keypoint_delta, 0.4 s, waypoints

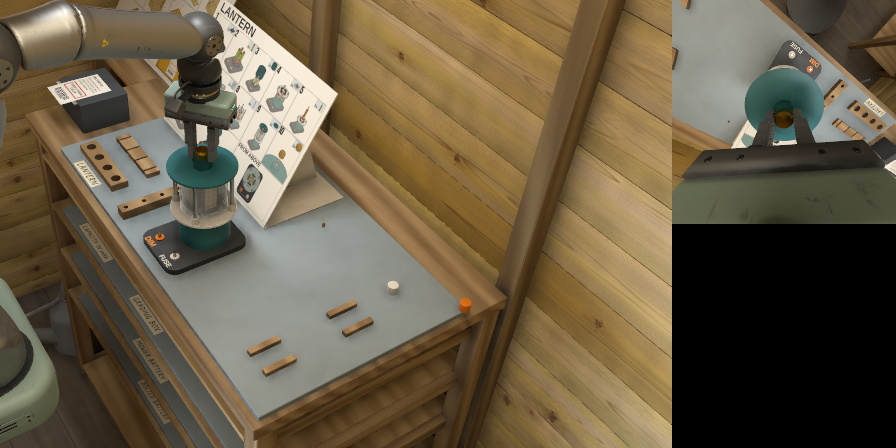R -160 883 1168, 0 100 0, -97 0 25, 26. Camera 1100, 5 66 75, 100 -8 0

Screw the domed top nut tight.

R500500500510500486489500515
